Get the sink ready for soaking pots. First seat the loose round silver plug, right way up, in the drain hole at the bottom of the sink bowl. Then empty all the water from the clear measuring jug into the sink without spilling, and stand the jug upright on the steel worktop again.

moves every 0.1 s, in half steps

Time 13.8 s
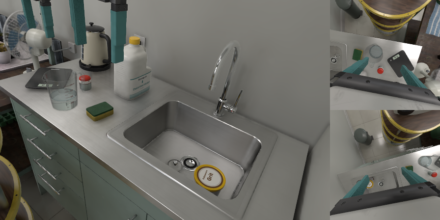C534 R470543364500600500422500562110e394467319 L402562442500600500422500562110e329470399

R499498499 L499498499
R500502500
R504510504501504499500
R513522509503508497500
R525534515501510496495 L496500499
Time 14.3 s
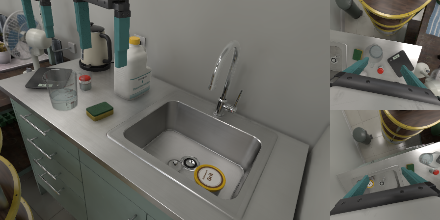C534 R472546365501600501424500565110e396468319 L402562442500600500422500562110e329470399

R535550521503514494500
R545562528505518491500
R553572531504522490500
R555576532504522490495
R556578533507522490500
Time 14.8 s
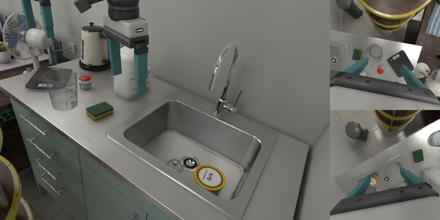C534 R487566374509600503438503579100e408471327 L402562442500600500422500562110e328470399

R556576533508522488497
R558576535505524488500
R558576535505524488497
R558578535505522488500
R558576535505522488500
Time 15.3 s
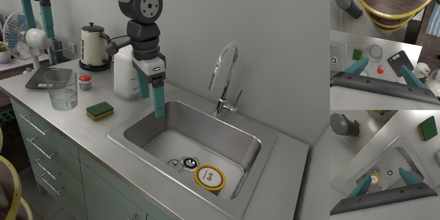C534 R503588384519598505458503590094e423478338 L402562442500600500422500562110e328470399

R556576533505524488500
R556576533507522487495
R555578535505522488500
R554580534505522488500
R549584532505518491500
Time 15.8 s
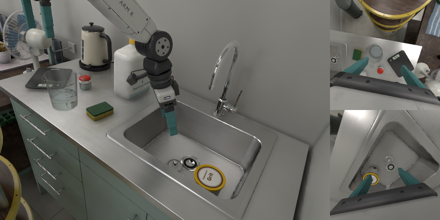C534 R519611394529596505478502598089e437492353 L402562442500600500422500562110e328470399

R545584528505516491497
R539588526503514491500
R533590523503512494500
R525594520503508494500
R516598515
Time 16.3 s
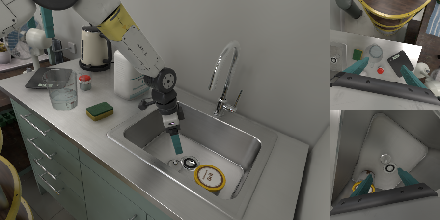C534 R528638400533594503489500599086e447511367 L402562442500600500422500562110e328470399

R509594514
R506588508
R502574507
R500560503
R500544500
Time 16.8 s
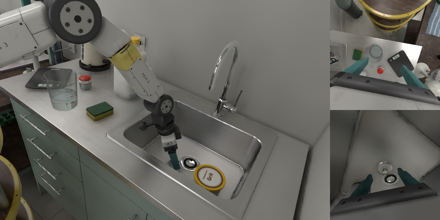C534 R530659402534594503489500599086e453528374 L402562442500600500422500562110e328470399

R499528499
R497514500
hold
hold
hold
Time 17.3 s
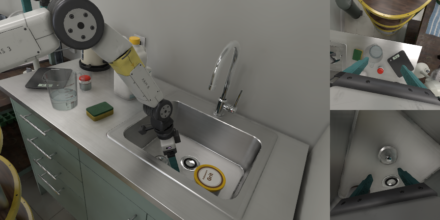C534 R530662402534594504489500599086e454531375 L402562442500600500422500562110e328470399

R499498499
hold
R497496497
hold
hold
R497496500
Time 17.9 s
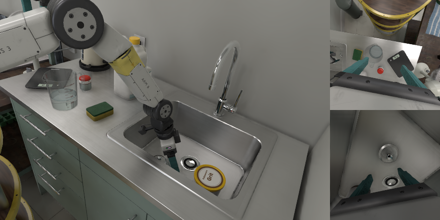C534 R530662402534594504489500599086e454531375 L402562442500600500422500562110e328470399

R497488500
R497478500
R497472500500506500500
R497472500500512500497
R493480502500520500500
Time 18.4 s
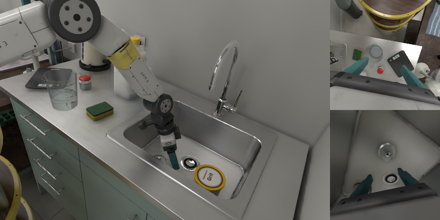C534 R529657402534594502493500600086e452527376 L402562442500600500422500562110e328470399

R492492500500528500500
R489498503500532500500
R487498502500536500497
R487498502499536499500
R487498502499536499500
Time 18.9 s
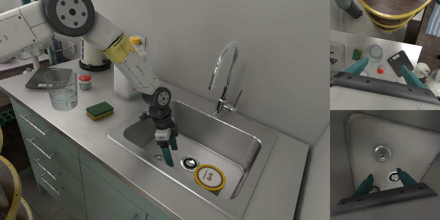C534 R527656403533594493521500598080e446530385 L402562442500600500422500562110e328470399

R487498502500536500500
R487500502500536500497e491522522
R487500502500536500500
R489498500500536500500
R487498502500536500500
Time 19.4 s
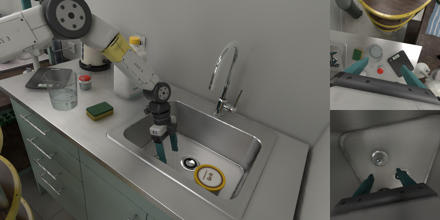C534 R524657403528594482554500584077e442535392 L402562442500600500422500562110e328470399

R486498503500534500496
R487498502499534499500
R487498502499536499500
R486500503500536500500
R486498503500536500496
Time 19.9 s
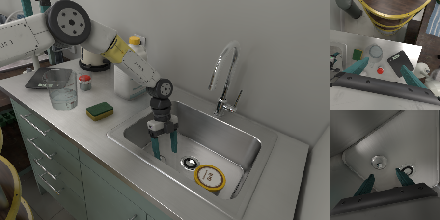C534 R520657405520594472582500558073e441541396 L402562442500600500422500562110e328470399

R485500502500536500500
R485498502500536500500
R487498502500536500500
R487498505501534499497
R486500503500532500500
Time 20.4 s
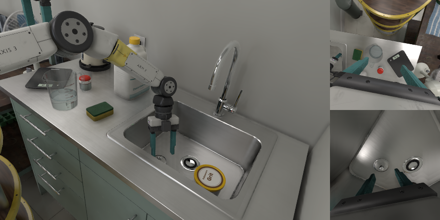C534 R517657406509594467596500526066e441547397 L402562442500600500422500562110e328470398

R487504502500528500493
R492518500500518500500
R494528500500508500496
R497528500
R499522499
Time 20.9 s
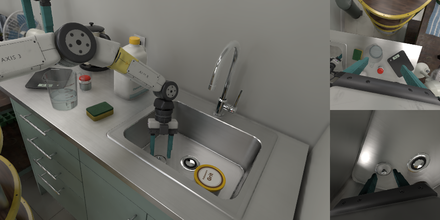C534 R515662406504594466599500511055e443554397 L402562442500600500422500562110e328470398

R499510499
hold
hold
R499498499500502500460
R499498499500502500460
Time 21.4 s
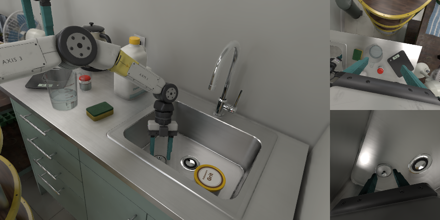C534 R515664406504594466599500511055e443555396 L402562442500600500422500562110e328470398

R499500499500500500460
hold
R496498499500500500460
R497496497500500500468
R499498499
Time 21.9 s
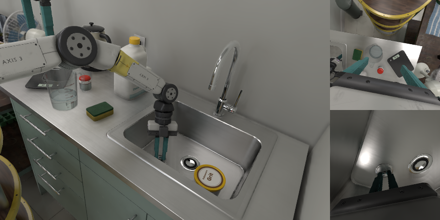C534 R515664406504594466599500511018e443555396 L402562442500600500422500562110e328470399

hold
hold
hold
R499486499
R499476499
R501466499501494499500
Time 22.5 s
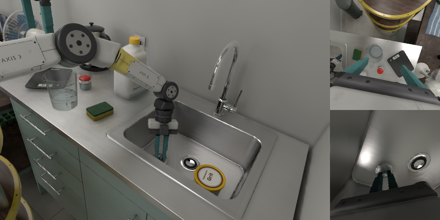C534 R515661406504594466599500512018e443554396 L402562442500600500422500562110e328470399

R507462498500486500500
R515472498500478500500
R521486498500470500500
R524494498500466500500
R525496499500464500500
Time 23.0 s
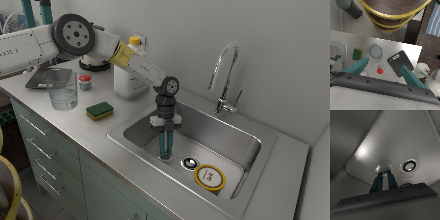C534 R521656406512594468593500537018e443548396 L402562442500600500422500562110e328470399

R525498499500464500500
R525498499501464499500
R524498498501462499500
R523498499500462500500
R524498501500464500500
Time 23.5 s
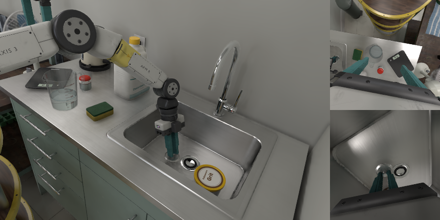C534 R528656406523594475574500568018e444545393 L402562442500600500422500562110e328470399

R525498499500466500500
R523498499501464499500
R521498501501464499500
R523498499500464500500
R524500501500464500500
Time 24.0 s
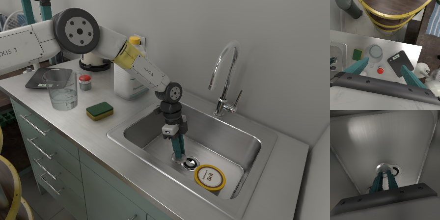C534 R535656407530594484546500589018e448542389 L402562442500600500422500562110e328470399

R524498501500464500500
R523498499500464500500
R523498499501464499500
R521498501501464499500
R521498501500464500500
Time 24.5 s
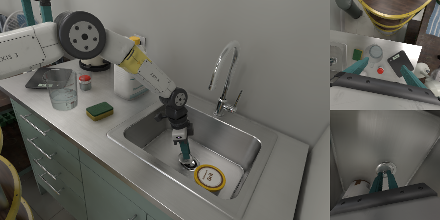C534 R542657407534594496512500599018e454540381 L402562442500600500422500562110e328470399

R521498501500466500500
R518500501501470499500
R514504502501476499500
R507508501500484500500
R501510499500492500500
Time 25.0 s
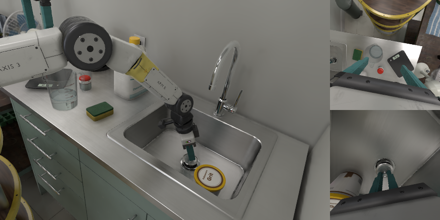C534 R547659407534594504489500599018e459542374 L402562442500600500422500562110e328470399

R499506499
hold
R497498500
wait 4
R497496500
hold
hold
hold
R499502499
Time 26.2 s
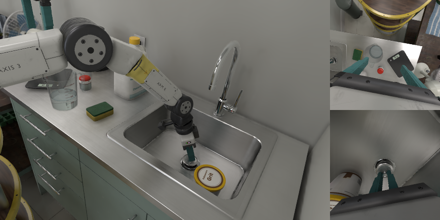C534 R547659408534594504489500599018e459543373 L402562442500600500422500562110e328470399

R500508500
R503516500
R503518500
R501514499
R501510499
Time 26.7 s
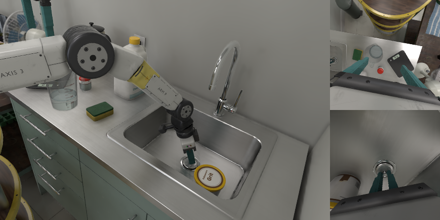C534 R548664408534594504489500599018e460547374 L402562442500600500422500562110e328470399

hold
hold
R497506500
R497510500
hold
R497512500
